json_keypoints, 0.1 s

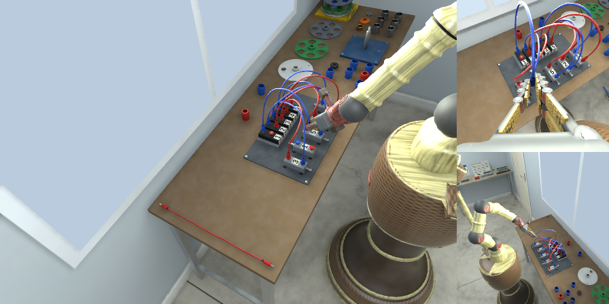R 436 -28 1094, 41 -43 -80, -70 -72 3, 12. Base. Camera 378 822 2012, 27 -57 -78, -95 -30 -11
{"arm": {"points": [386.7, 23.3, 1190.4, 447.1, -16.9, 1093.5, 424.7, -40.0, 1094.4]}, "base": [0.0, 0.0, 0.000]}

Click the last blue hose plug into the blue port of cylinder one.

{"arm": {"points": [365.0, 9.7, 1134.5, 436.8, -36.4, 1049.5, 424.1, -51.9, 1049.6]}, "base": [0.0, 0.2, 0.000]}
